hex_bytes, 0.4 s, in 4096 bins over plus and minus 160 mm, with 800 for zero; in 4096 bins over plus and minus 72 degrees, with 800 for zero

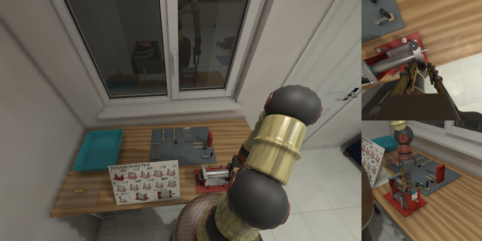R 338 913 376, -1 100 0, 98 1 -20, 31. Base. Camera 1093, 0 74 67, 100 0 0

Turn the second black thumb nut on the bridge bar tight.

8058048077FC7FD271C34800800800
